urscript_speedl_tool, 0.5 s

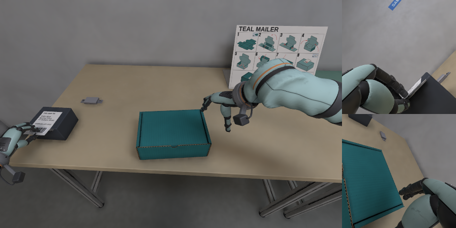R 132 356 319, 1 100 0, -58 0 82, 81, tips 13 -10 103, 18 89 104, 3 90 106. L -469 449 334, 4 67 74, -4 75 -66, 2, tips 13 -32 104, 18 -46 105, 3 -48 105. Base. Head 0 40. Camera 529, 0 73 69, 100 0 0

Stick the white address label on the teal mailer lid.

speedl(in_tool([0.000, 0.001, 0.000, 0.00, 0.00, 0.00]), a=5) # right
rq_move(1) # right
set_thumb([0.000, 0.000, 0.000]) # right
set_index([0.000, 0.000, 0.000]) # right
set_middle([0.000, 0.000, 0.000]) # right
speedl(in_tool([-0.001, -0.030, -0.018, 0.00, 0.00, 0.00]), a=5) # left
rq_move(255) # left
set_thumb([0.000, -0.005, -0.001]) # left
set_index([0.000, 0.005, -0.001]) # left
set_middle([0.000, 0.003, -0.002]) # left
set_base([0.000, 0.000, 0.000])
set_head([0.00, 0.00])
